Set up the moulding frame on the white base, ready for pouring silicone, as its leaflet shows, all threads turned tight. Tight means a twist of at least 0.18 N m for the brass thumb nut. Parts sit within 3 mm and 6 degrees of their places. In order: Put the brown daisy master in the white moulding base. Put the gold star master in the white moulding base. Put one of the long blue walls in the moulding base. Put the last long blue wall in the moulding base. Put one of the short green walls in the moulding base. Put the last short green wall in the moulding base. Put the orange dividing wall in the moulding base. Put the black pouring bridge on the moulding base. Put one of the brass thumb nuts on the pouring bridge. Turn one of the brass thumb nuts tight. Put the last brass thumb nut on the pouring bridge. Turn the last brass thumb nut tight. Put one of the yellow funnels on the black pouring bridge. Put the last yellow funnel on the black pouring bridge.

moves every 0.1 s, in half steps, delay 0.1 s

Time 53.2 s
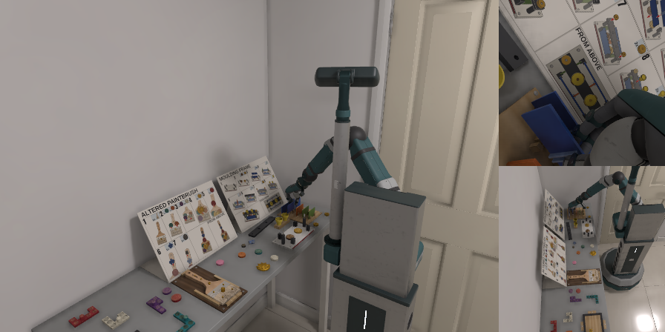C519 R555698671518595525421499562005t515537624i524557625m507557625e604590586

R543430466503500497500
R557430456503500497500
R566440451503502497500
R561456455503502497500
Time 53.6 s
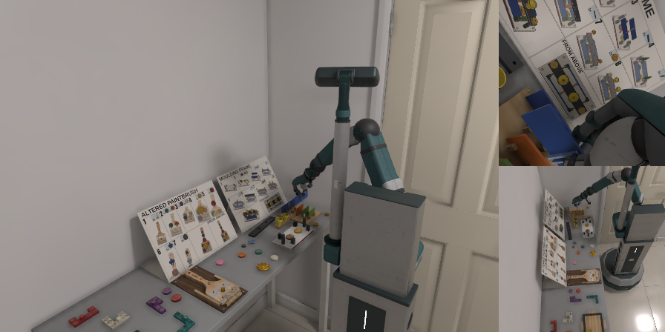C519 R566684662520594527422499562005t515537625i524557626m506557626e614579572

R545474469502500496500
R528486483
R515494492500500497500
hold
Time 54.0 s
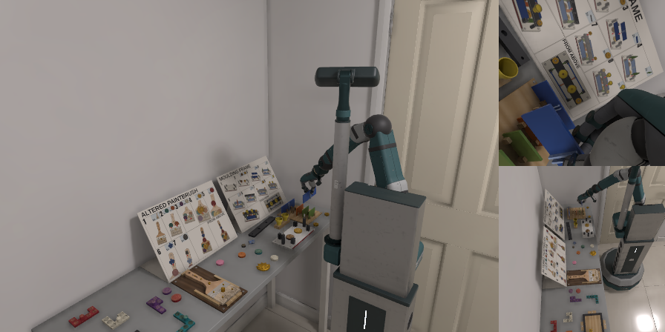C519 R573680658521593528421499562005t515537625i524557626m506557626e618576565

hold
hold
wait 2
B497500500
B486500500
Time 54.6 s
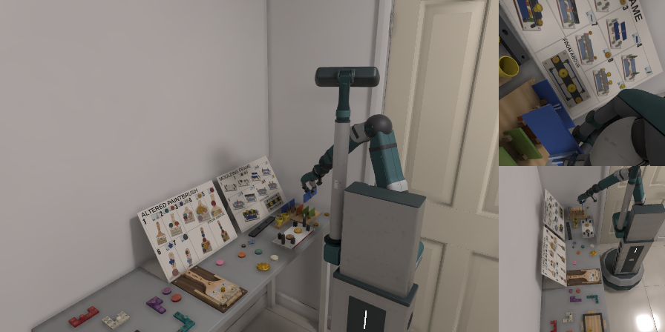C519 R573680658522593528421499562005t515537625i524557626m506557626e618576565

B471500500
Rt500507498m500496498 B457500500
B447500500
B441500500
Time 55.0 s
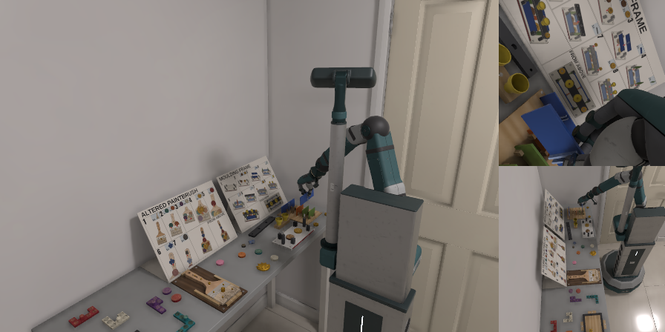C519 R564680647522593528421500562005t515537625i524557626m506557626e607576552

B440500500
B443500500
B450500500
B460500500
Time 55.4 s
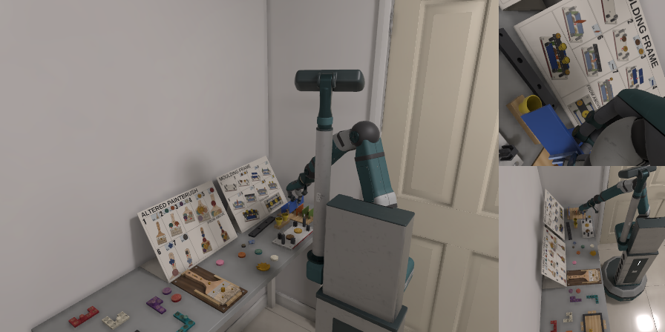C519 R549680627522593528421499562005t515537625i524556626m506557626e592576533

B474500500
B488500500
hold
hold
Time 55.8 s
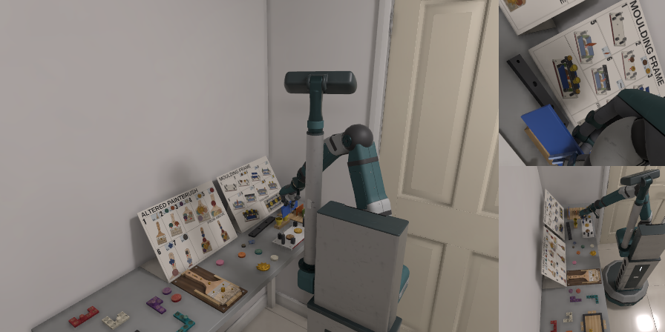C519 R543680619522593529421499562005t515537625i524556626m506557626e588576527

hold
hold
hold
hold
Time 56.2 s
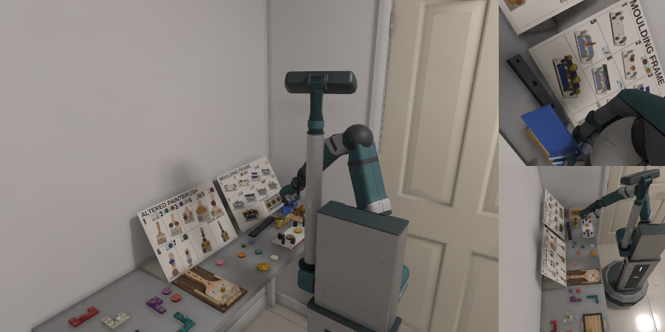C519 R543680620522593528421499562005t515537625i524556626m506557626e588576527

R496514493501500501500
R489532485503498503500
R487550480504498504500
R485556478504498504500
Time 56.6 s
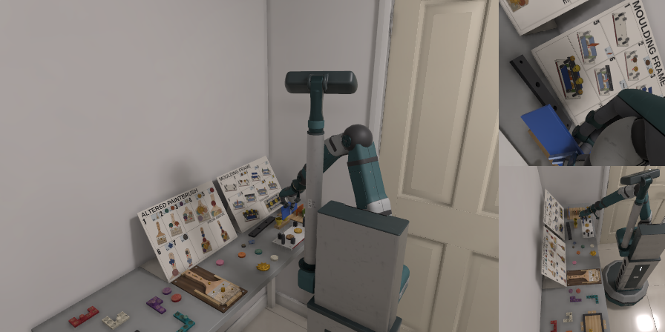C519 R541685618520593530421497561005t515537625i524556626m506557626e586577529

R489552485
R495540494
R499522499
hold
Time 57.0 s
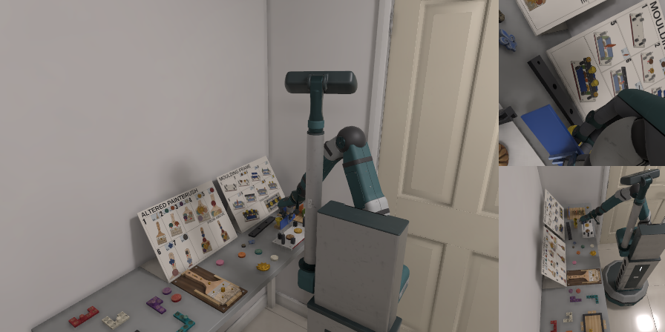C519 R540695615518593531420496560005t515537625i524556626m506557626e583579534

hold
R499498499500500500500t499507498
hold
R500500500
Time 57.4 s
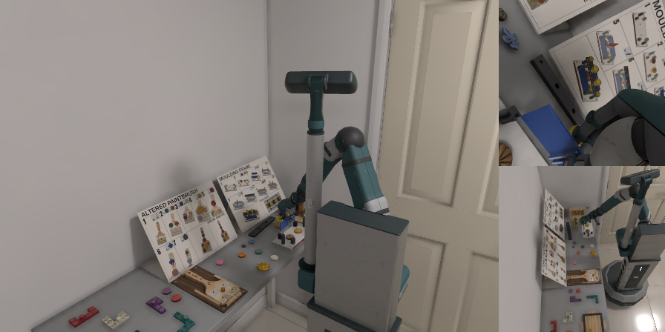C519 R540695615518593531420495560005t515537625i524556626m506557626e583579534

R501502499
R499506499500502503500
R499508499
R500510500
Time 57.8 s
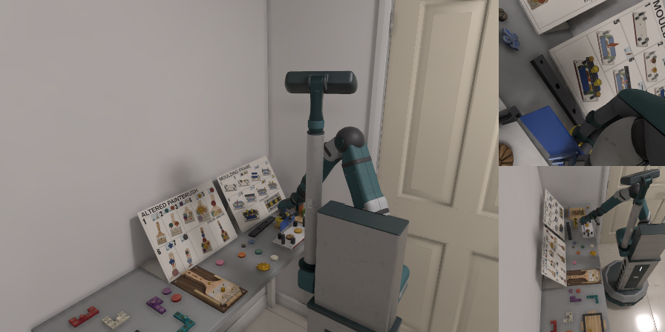C519 R539696615517594531421495561005t514537625i524556626m506557626e583580534

R501510499
R501510499
R499508499
R499506499
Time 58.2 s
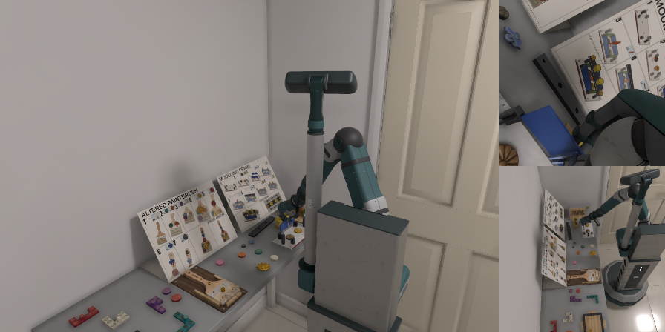C519 R540698615517594531421495561005t514537625i524556626m506557626e582580536

R499502499501500501500
R500502497
R500502497
R499504499
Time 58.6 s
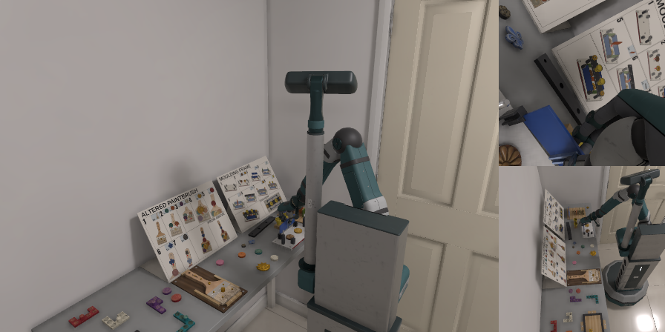C519 R539699615517593531421494561005t514537625i524556626m506557626e582581536

R497506500
R499510501
R500512500
R501514501
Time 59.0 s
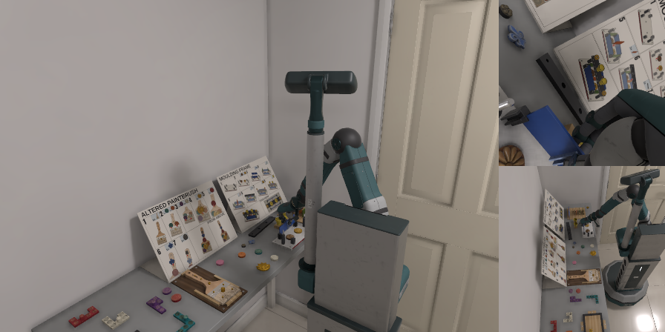C519 R539700615517593531421494561005t514537625i523556626m506556626e581581537

R501514501
R501514501
R501514501
R501512501
